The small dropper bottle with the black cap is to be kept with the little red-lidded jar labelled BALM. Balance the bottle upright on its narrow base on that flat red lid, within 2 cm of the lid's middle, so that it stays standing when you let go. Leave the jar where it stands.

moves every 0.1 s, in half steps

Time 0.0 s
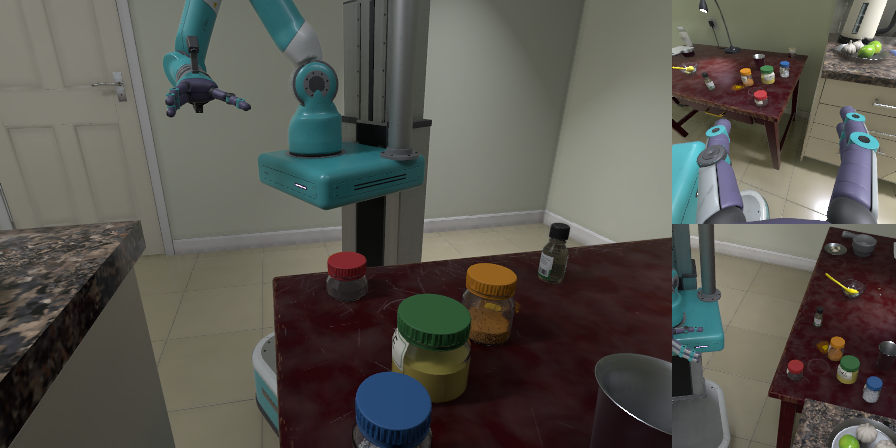C521 R445510423544528415412496453106t500437622i510562623m490562623e453438478

Rt500501500i500499500m500499500
R507502491t500509500i500491500m500491500
R515506480t500512500i500488500m500488500
R530510466502498502500t500511500i500489500m500489500
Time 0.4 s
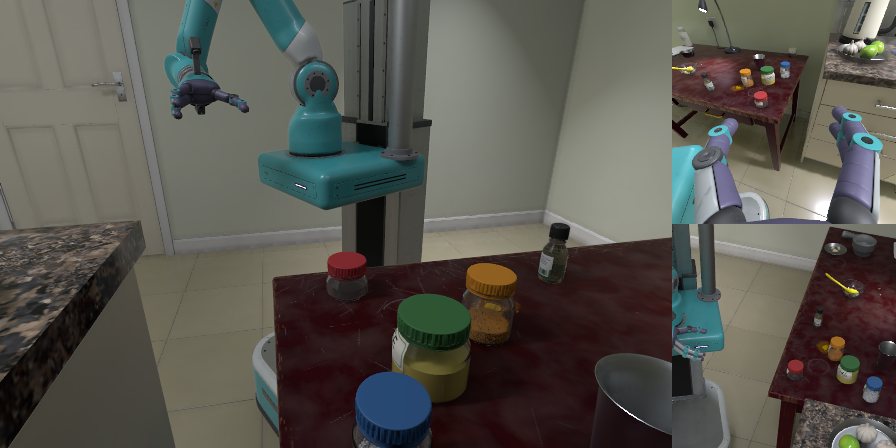C521 R447511420545528415412496452092t500446623i510553624m490553624e453437477

R542516452502496502500t500508499i500490499m500490499
R555520442504494501500t500507499i500490499m500490499
R565522439504492503500t500506500i500489500m500489500
R573522440504492503500t500506500i500495500m500495500
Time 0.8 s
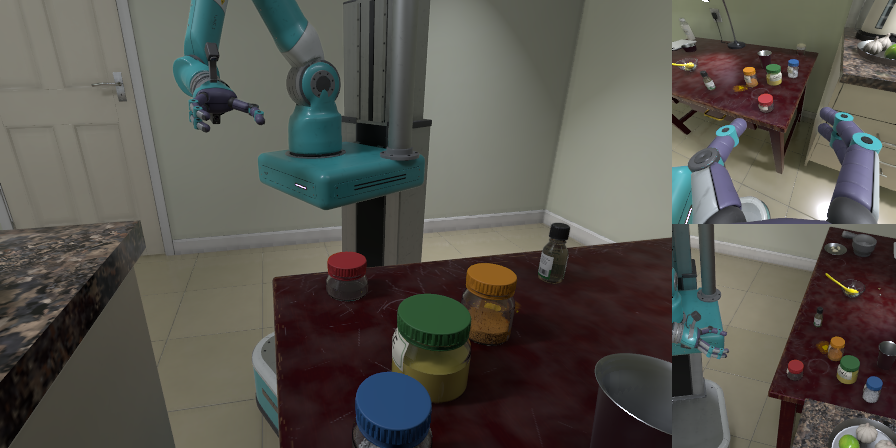C521 R460515408548532418415495448072t500454622i510541623m490541623e456438469

R577524443506492503500t500507500i500495500m500495500
R582524447507492505500t500500501i500499500m500499500
R585524453507490505500t500504501i500492500m500492500
R587522458507490505500t500501500i500499500m500499500
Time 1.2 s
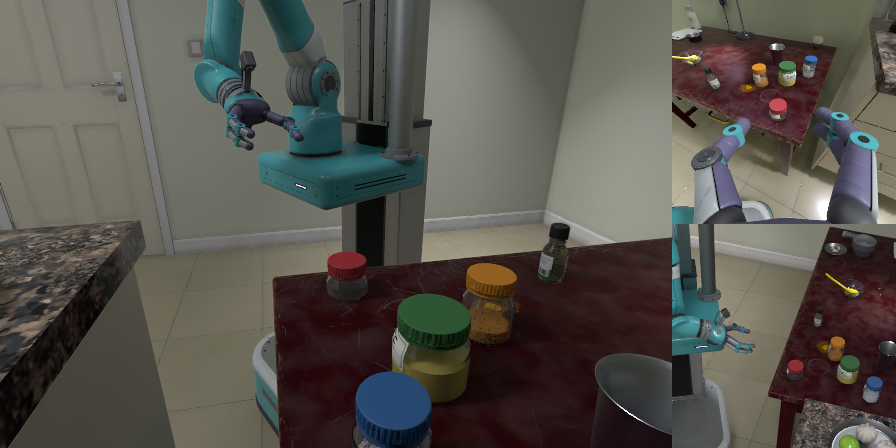C521 R478521397553537424419496442064t500458623i510536623m490536623e462438459

R588522462507490505500t500504499
R590524466506488503500t500505499i500497500m500497500
R593524470506488503500t500512499i500491499m500491499
R593522474507488505500t500501500i500501500m500501500
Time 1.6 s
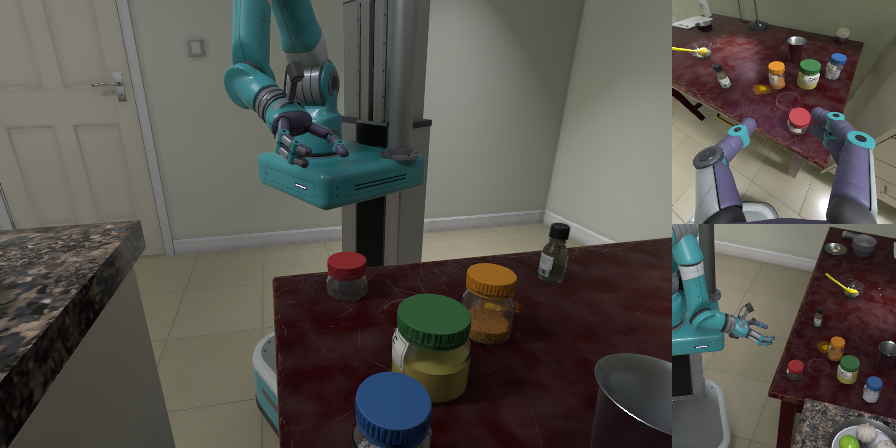C521 R497526390557543430424496435051t500466622i510532623m490532623e471439451

R596522477507488505500
R596524481507488505500t500495500
R597524485507490505500
R597522489507490505500
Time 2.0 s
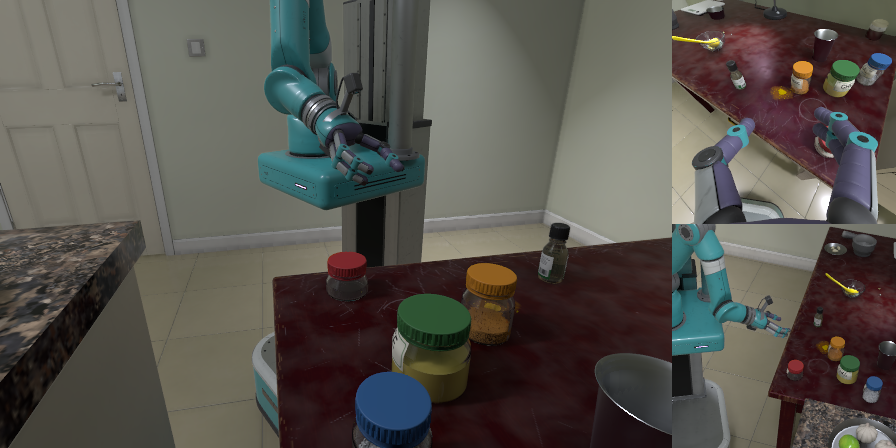C521 R518531386561549438430497429060t500462622i510537623m490537623e483441444

R596522491506490503500
R594524494506490503500
R596526495506490503500
R596526497506490503500
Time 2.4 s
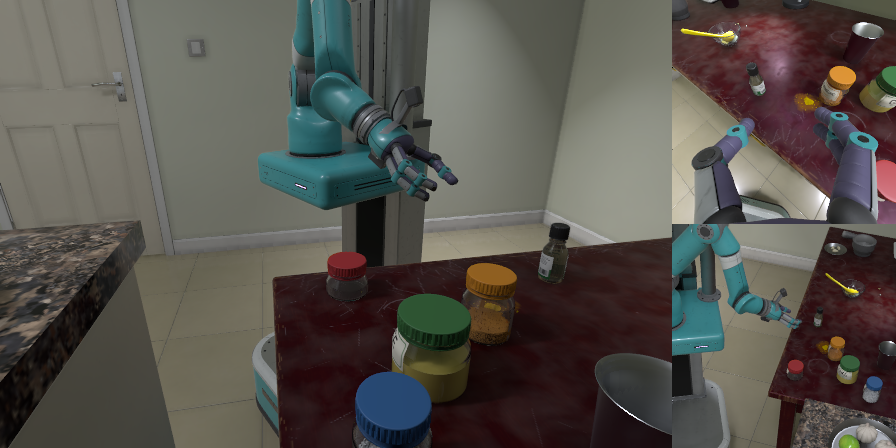C521 R539536385564553445435499424061t500462622i510537623m490537623e496444440

R593526498504492503500
R584526497504492503500
R574528496504494501500
R560528494502496502500
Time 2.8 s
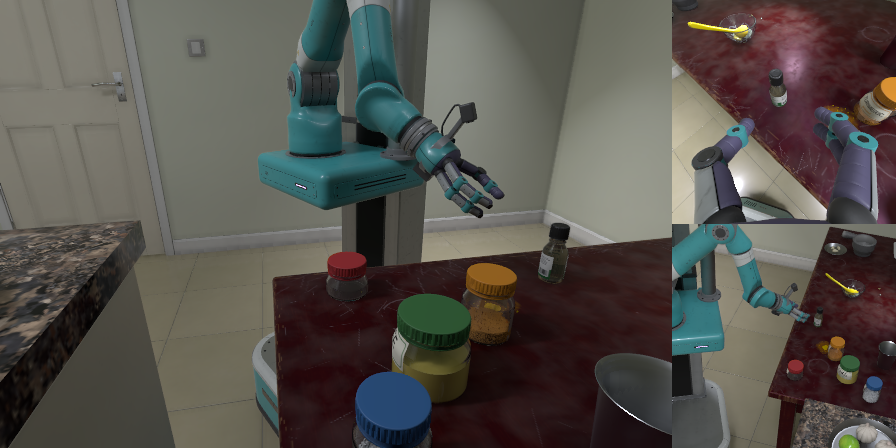C521 R556543384565557450439500421061t500462622i510537623m490537623e507450438

R545526492
R527518492500498500500
hold
hold
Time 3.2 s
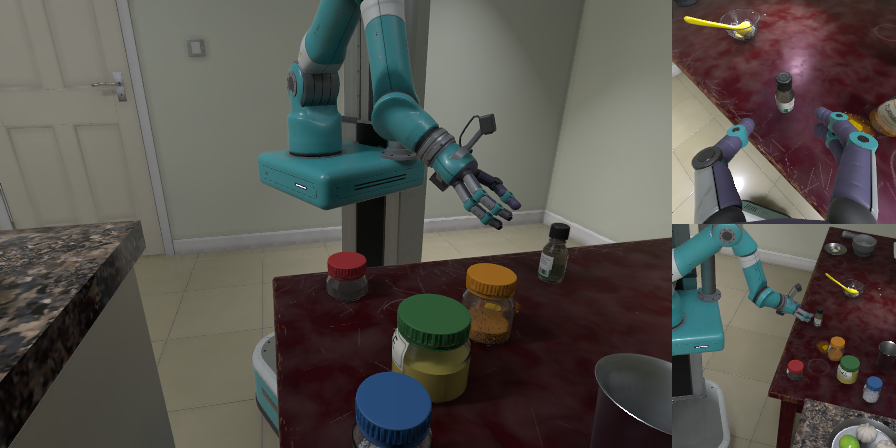C521 R561546383566557451440500420061t500462622i510537623m490537623e512453436

hold
R500500500
R502502498t500505500i500495500m500495500
R511512490
R522526483t500505500i500495500m500495500
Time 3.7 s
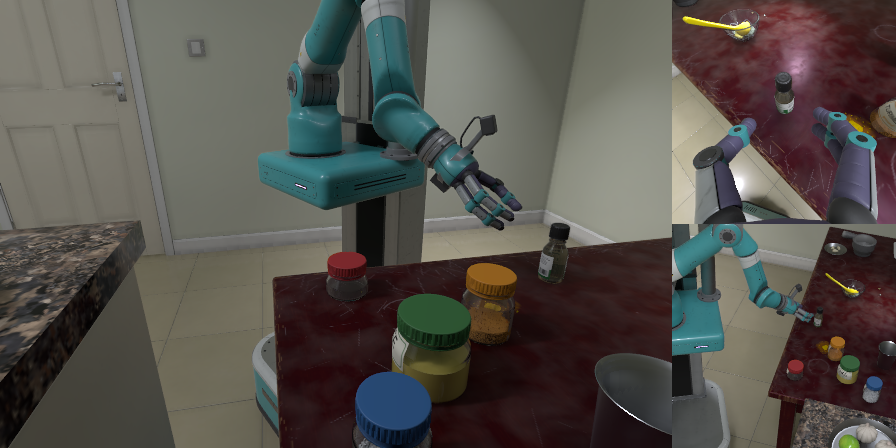C521 R562547382566557451440500420055t500465622i510534623m490534623e513455435

R535538473t500503500
R540544468t500509499i500493499m500493499
R540544470t500503500i500497500m500497500
R535540473500500500500t500499500i500500501m500500501
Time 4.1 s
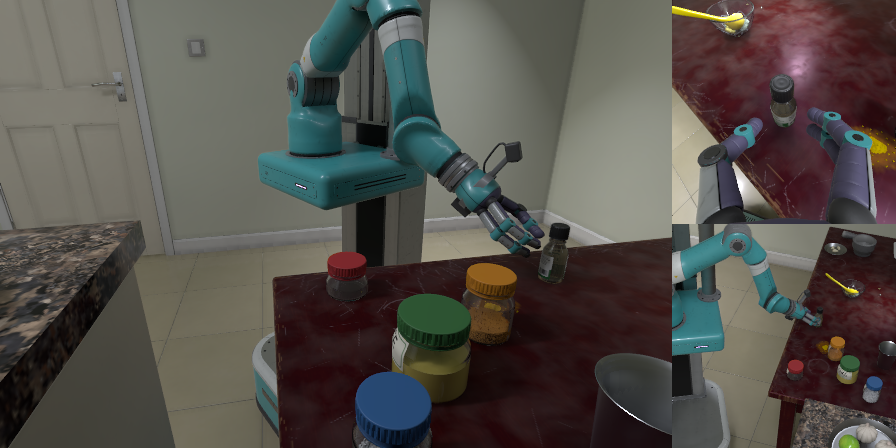C521 R570556376566557451440500420043t500471622i510529623m490529623e518464430

R528530480i500502500m500502500
R518520485i500502500m500502500
R509508493
hold
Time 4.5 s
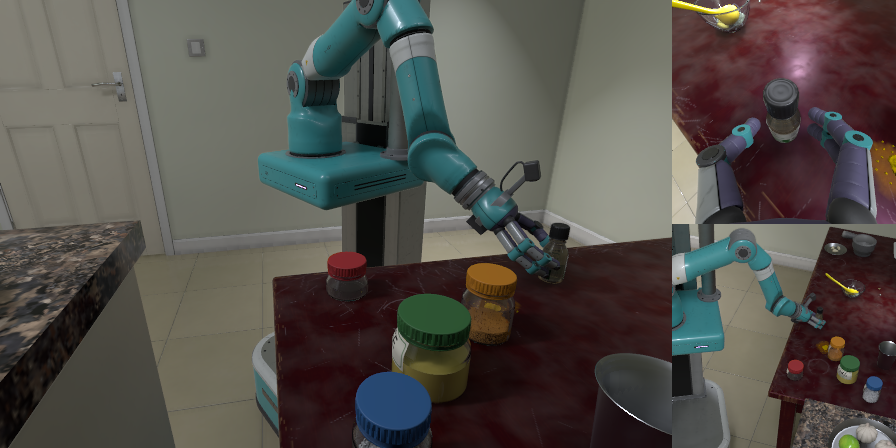C521 R575560373566557451440500420048t500468622i510531623m490531623e521470428

hold
Rt500505500i500495500m500495500
hold
Rt500505500i500495500m500495500
Rt500505500i500495500m500495500
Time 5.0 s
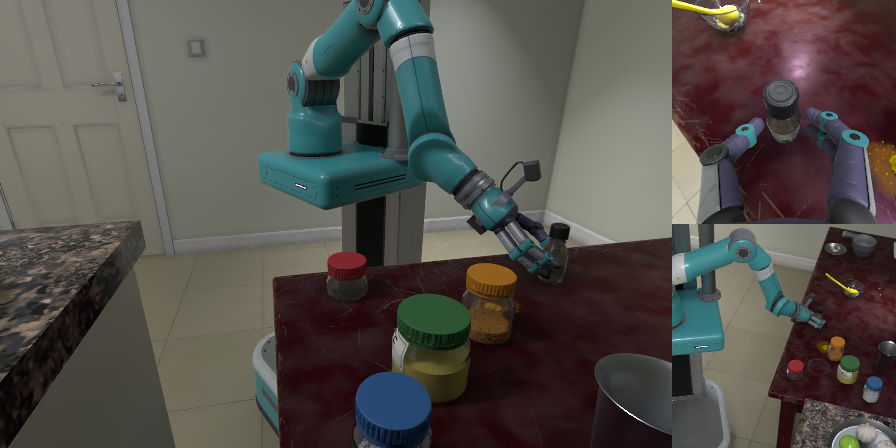C521 R575560373566557451440500420040t500473622i510527623m490527623e521470428

Rt500505500i500495500m500495500
Rt500505500i500495500m500495500
Rt500505500i500495500m500495500
Rt500505500i500495500m500495500
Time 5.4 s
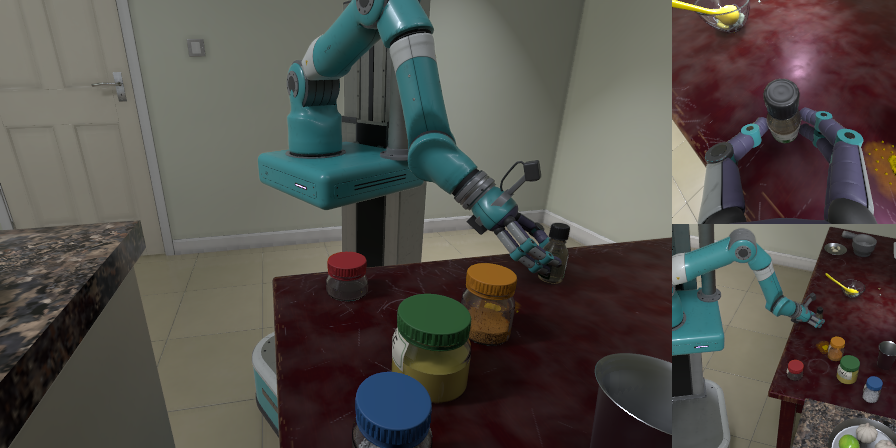C521 R575560373566557451440500420029t500478622i510522623m490521623e521470428

Rt500505500i500495500m500495500
Rt500501500i500499500m500499500
Rt500507497i500495498m500495498
Rt500512496i500491497m500492497
R500498500t500515495i500489497m500490497
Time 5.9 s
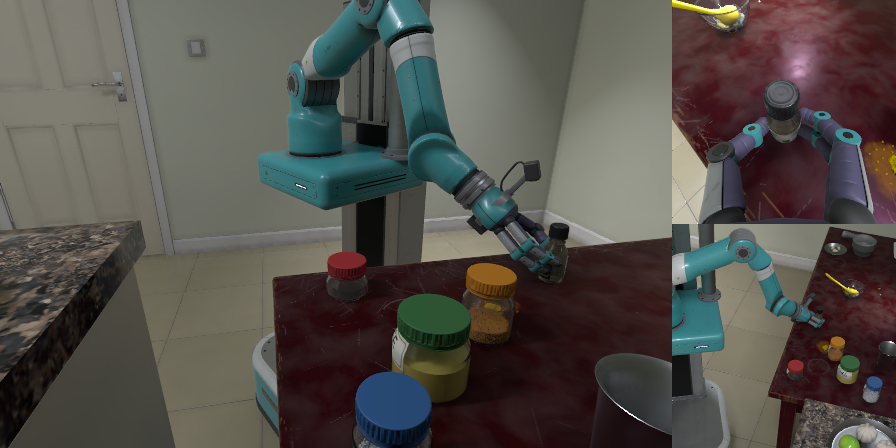C521 R575560373566557451440500420026t500480622i510520623m490520623e521470428

R498482500t500513495m500490497
R496462501t500514495i500489497m500489497
R486444500i500488496
R471434498502502500500
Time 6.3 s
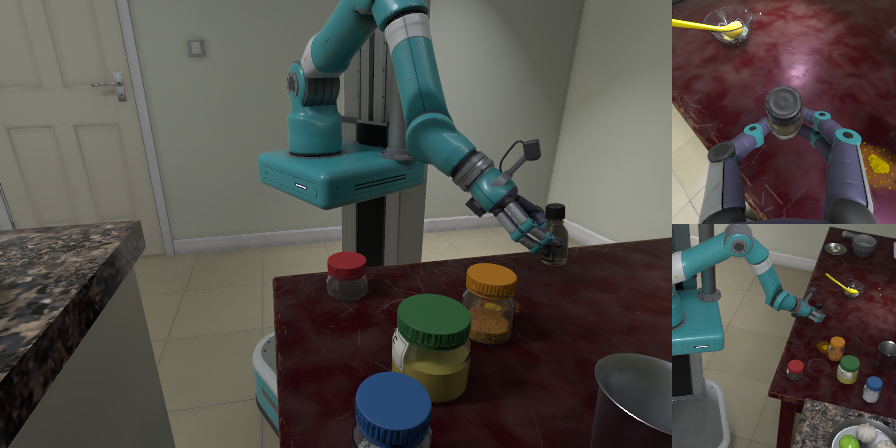C521 R573551373566557451440500420024t500481622i510520623m490519623e519464430

R447434495502504502500
R427440494500506502500
R412456493500508500500
R406470492502508500500
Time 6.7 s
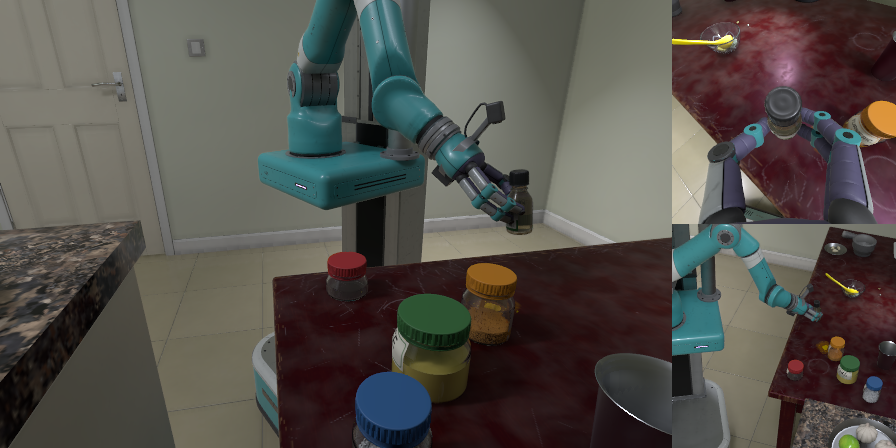C521 R556540371563558448436500423024t500481622i510520623m490519623e509453434

R402480491502508502500
R400486491500508502500
R398492493500510502500
R400494491502510502500
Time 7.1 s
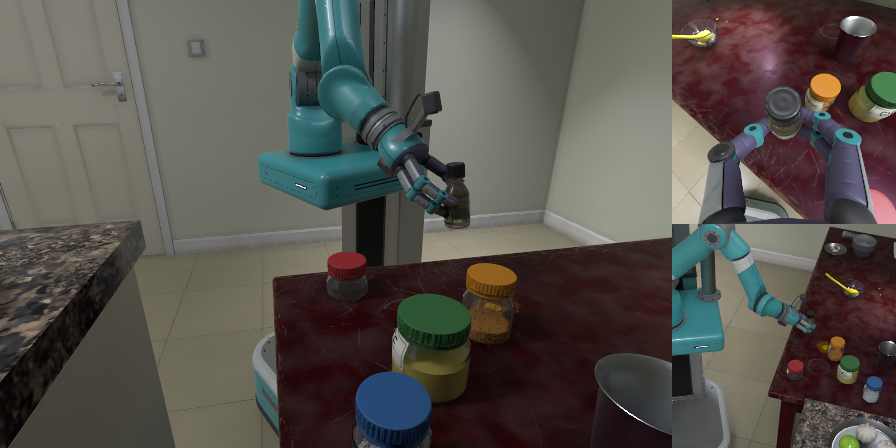C521 R535537370559559444431500427024t500481622i510520623m490519623e497449435

R400498491502508502500
R400502491500508502500
R404506492500508502500
R412508493502506502500
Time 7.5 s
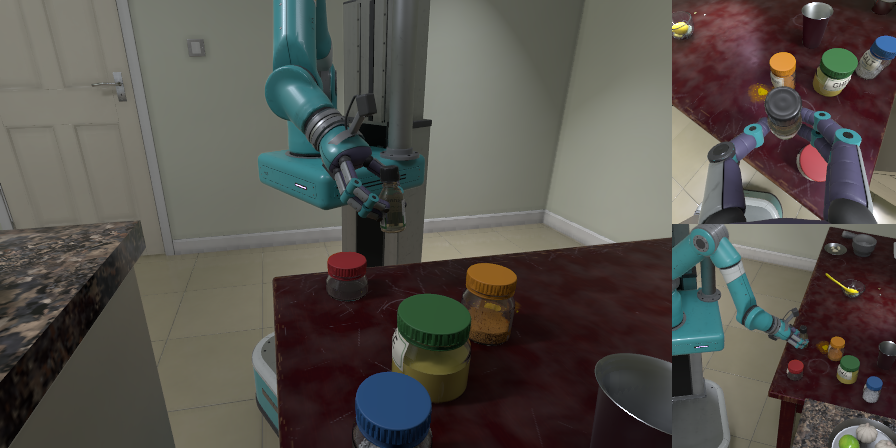C521 R514538368555560442427500431024t500481622i510520623m490519623e486448435

R425512494502504502500
R439516494500504500500
R459520497
R476520499
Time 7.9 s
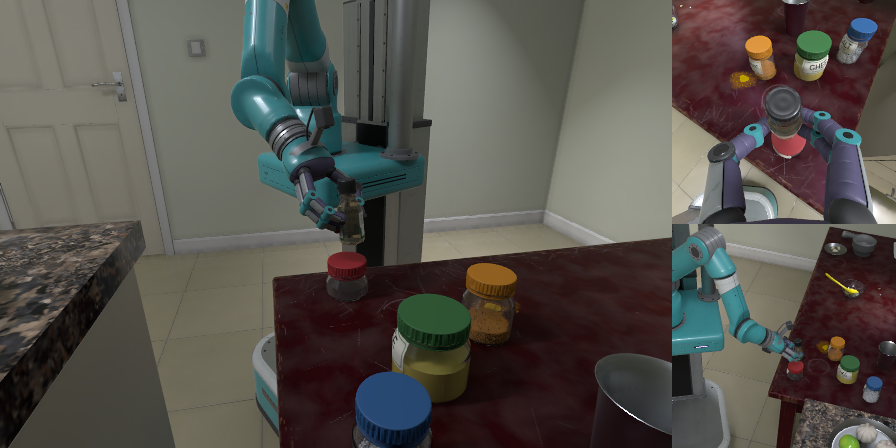C521 R502542367554560441426501433024t500481622i510520623m490519623e478450433

R490512497
R498504498
hold
hold
R500500500500500502500
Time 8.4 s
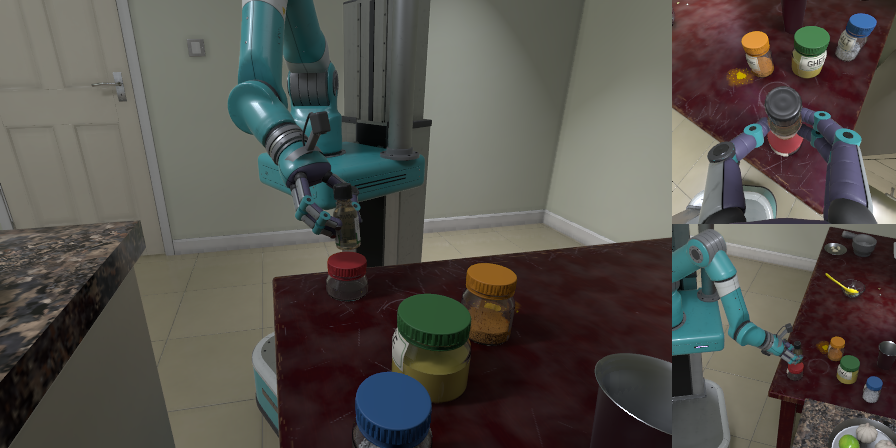C521 R501543367554560441426500433024t500481622i510520623m490519623e477452432

R500504500503500504500
R500506500505500507500
R500508500507500507500
R502508500507500507500
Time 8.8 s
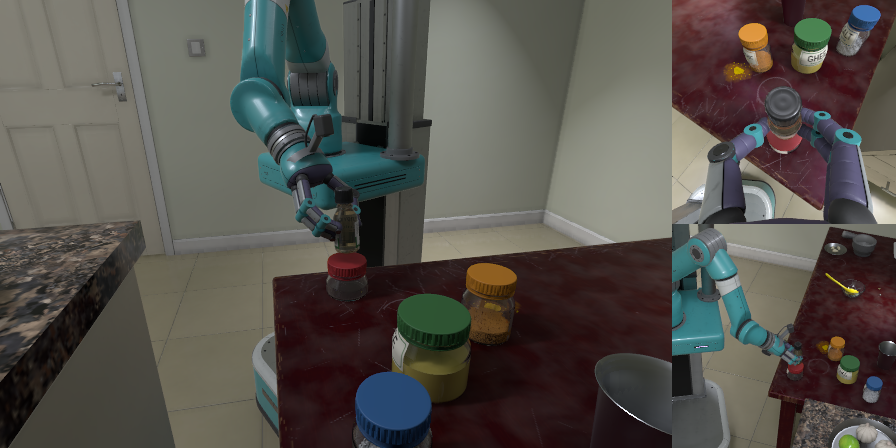C521 R501544367551564443426499433024t500481622i510520623m490519623e478451432

R502510500507500509500
R500510500507500507500
R500510500504500503500
R500510500
